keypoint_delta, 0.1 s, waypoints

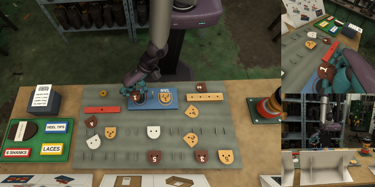R -68 672 280, 6 94 -34, -98 0 -18, 26, tips 17 19 107, 16 76 108, 6 44 66, -10 41 59, -22 41 53. Base. Camera 1634, -6 92 39, 100 7 0

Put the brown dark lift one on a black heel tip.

R513492549483501497510501506t500512496i502489497m500501498r500501499l500500499 B500500500
